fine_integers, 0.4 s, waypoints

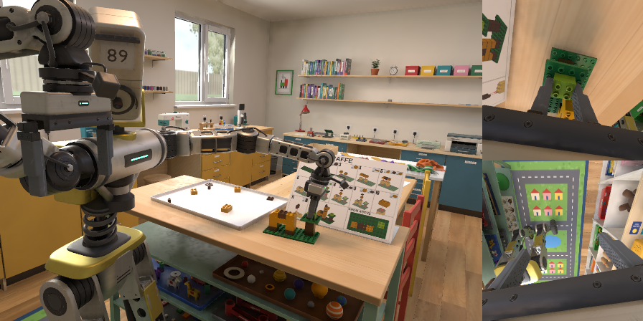R 279 -373 382, 0 0 -100, 0 -100 0, 110. L 545 406 90, -14 2 -99, -11 -99 0, 31. Base. Camera 657 -727 514, -32 92 -21, 94 33 4
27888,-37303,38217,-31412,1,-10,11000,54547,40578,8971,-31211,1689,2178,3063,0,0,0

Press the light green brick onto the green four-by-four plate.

27913,-37288,38223,-31416,2,-4,11000,54541,40584,8867,-31214,1708,2201,4463,-3,2,2
